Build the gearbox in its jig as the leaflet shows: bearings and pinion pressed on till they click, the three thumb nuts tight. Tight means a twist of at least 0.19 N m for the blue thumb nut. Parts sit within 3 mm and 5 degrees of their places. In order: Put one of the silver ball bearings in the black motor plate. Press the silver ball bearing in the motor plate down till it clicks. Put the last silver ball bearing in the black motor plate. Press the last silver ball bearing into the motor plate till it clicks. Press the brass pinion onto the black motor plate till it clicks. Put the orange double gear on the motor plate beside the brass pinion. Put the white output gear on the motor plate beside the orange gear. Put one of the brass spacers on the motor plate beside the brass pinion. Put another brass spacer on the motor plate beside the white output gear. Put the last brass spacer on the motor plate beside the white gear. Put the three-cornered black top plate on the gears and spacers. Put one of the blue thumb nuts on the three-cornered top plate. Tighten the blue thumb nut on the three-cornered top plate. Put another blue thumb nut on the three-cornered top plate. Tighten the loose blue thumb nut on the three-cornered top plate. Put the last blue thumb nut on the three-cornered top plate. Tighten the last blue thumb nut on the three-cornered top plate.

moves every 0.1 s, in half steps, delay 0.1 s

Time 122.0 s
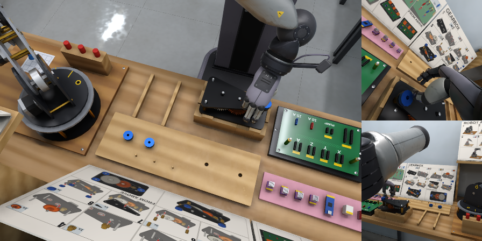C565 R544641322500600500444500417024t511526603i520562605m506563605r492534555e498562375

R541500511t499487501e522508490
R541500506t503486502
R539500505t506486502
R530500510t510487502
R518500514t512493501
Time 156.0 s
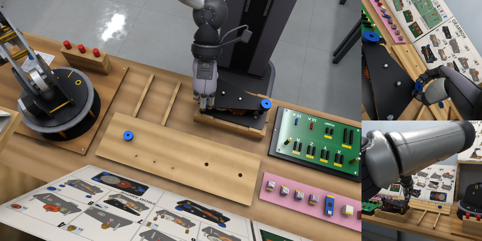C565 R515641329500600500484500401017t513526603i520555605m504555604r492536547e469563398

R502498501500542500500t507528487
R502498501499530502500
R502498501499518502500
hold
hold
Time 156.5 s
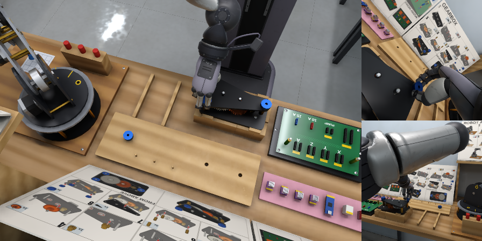C565 R515641329500600500463500407017t514525604i520555605m504555604r492536547e471564395

hold
R503498499500504500500
R503498499500516500500t508528487
R503498499500530500500
R503498499500540500500
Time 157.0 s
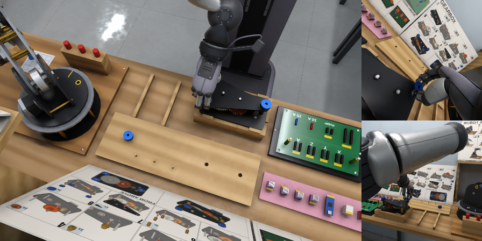C565 R515641329500600500457500410017t514525604i521555605m504554604r492536547e472564393

R503498499500544500500
R503498499500546500500
R503498499500548500500
R503498499500550500500
R502498501500550500500e527510472
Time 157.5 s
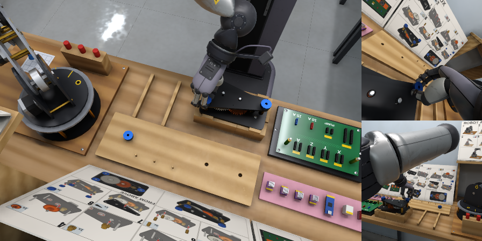C565 R515641329500600500431500427014t520527603i520553605m504554604r492536547e477564388

R501498503500548500500t501523490i497488495m500489495
R501498503500548500500t501526488i497487495m500487494
R501498503500548500500
R501498503499546502500
R500498504499534502500m500486493
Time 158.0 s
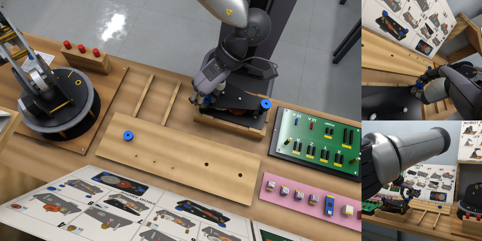C565 R515641328500600499412500453014t518527603i519553605m504555604r492536547e482566383

hold
R500498506502510501500
hold
hold
hold
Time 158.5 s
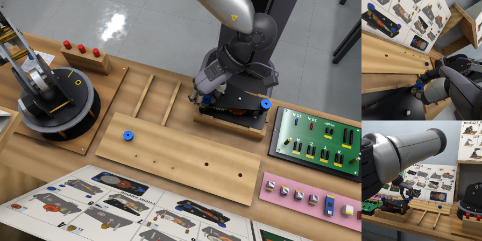C565 R515641328500600500408500461015t517527603i519553605m505556604r492536547e484566382

R501498503500500500500
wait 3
R501498503
Rt503526488i499488495m500484493
R501498503
hold
Rt503524489i498489496m500485493
Rt501512496i499495498m500493497
Rt500499500i500501500m499500500
Rt500499500i500502500m499501500
Rt500498500i500502500m500502500
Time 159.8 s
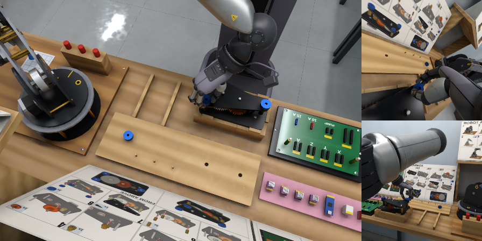C565 R515641328500600500408500460019t516525604i520555604m505558605r492536547e484566382

Rt500497500i500503500m500503500
Rt499492500i500507500m500507500r500499502
Rt498492501i500507501m500505501r500499504
Rt498494501i500504501m501501501r500500505
Rt498497500r500499505
Rt498499500i500501500m500499500r500499504
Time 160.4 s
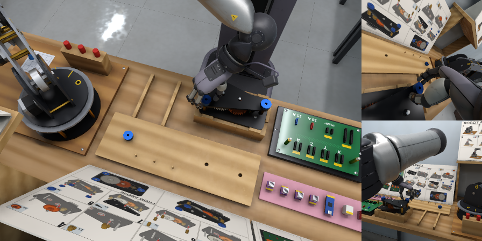C565 R515641329500600500408500461033t514516605i520562605m505563606r492535551e484566382

R499490502r500499503
R495476502t499501500i500499500m500499500r500500502
R483460499500494500500t500504500i499497500m500497500
R466446493500482500500t500509499i499495500m500495499r500500499
R446444484500470500500t500501500i500499500m500500499r500500501
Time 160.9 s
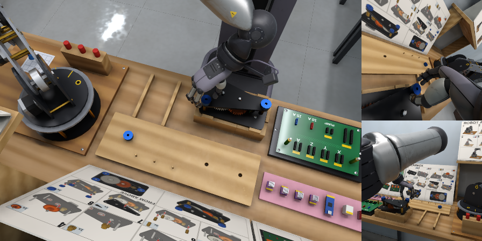C565 R514638328500600500409500459030t513518604i520561605m505561606r492534555e482563384

R425448477500460500500i500501500m500501500e442482562
R409460473500454500500r500500501
R401474472499450502500
R397484470499450502500t500499500
R396492468499450502500
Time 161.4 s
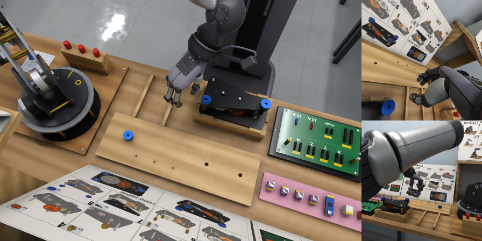C565 R498630323500600500424500435030t513518604i520561605m505561605r492534556e470561397

R396500468499450502500
R398510469500450500500
R402524470500450500500e466538540
R406538472497450501500e473542528
R415556476497450501500
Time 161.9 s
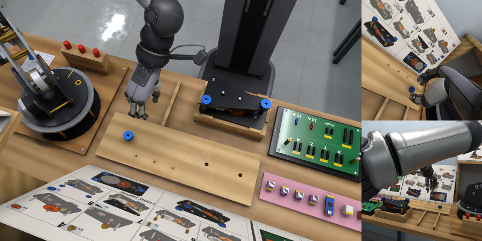C565 R478631317500600501450501413030t513518604i520561605m505561605r492534556e463566405

R429572479497450501500
R446582484499452502500
R462586488499454502500
R477580493497464501500
R488566497497474501500
